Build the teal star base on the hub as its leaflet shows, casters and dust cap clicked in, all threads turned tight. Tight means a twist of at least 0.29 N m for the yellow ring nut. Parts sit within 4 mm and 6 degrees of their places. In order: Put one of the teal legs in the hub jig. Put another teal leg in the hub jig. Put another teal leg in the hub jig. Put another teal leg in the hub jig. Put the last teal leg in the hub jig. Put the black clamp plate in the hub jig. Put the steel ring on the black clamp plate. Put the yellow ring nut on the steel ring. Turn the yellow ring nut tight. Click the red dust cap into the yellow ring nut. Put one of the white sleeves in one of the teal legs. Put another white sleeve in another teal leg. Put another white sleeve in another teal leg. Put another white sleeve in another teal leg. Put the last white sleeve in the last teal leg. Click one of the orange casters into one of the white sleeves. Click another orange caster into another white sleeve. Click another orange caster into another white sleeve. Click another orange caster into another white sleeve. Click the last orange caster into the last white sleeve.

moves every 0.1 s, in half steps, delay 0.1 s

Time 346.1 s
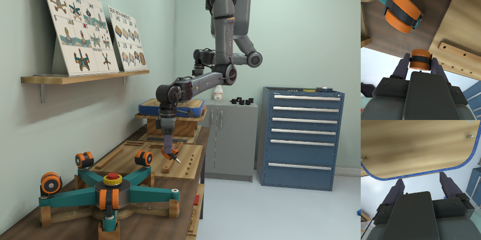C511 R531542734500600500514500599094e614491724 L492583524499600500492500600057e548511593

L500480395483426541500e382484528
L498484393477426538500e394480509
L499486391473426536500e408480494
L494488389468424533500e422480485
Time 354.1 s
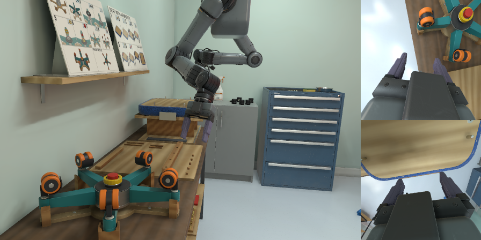C511 R531542734500600500514500599094e614491724 L513566501476587457412500548071e497495606

hold
hold
hold
hold
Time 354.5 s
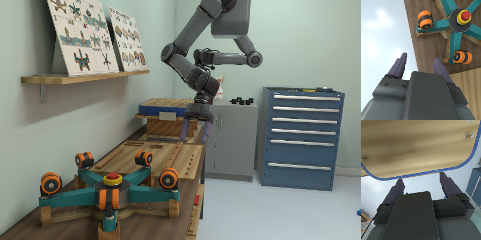C511 R531542734500600500514500599094e614491724 L513566501475585454413501549071e492492605

hold
hold
hold
hold
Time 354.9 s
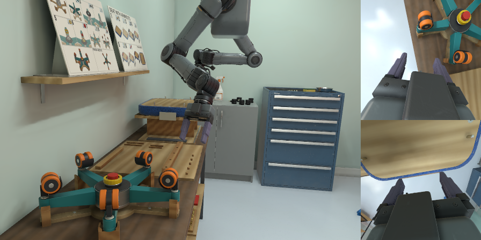C511 R531542734500600500514500599094e614491724 L513566501475585454413501548071e492492605

hold
hold
hold
hold
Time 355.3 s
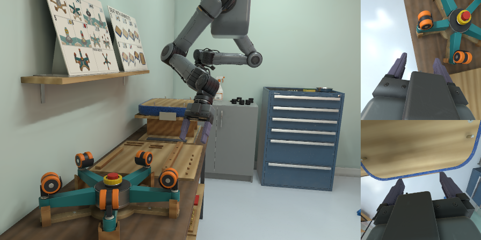C511 R531542734500600500514500599094e614491724 L513566501475585454413501548071e492492605

done
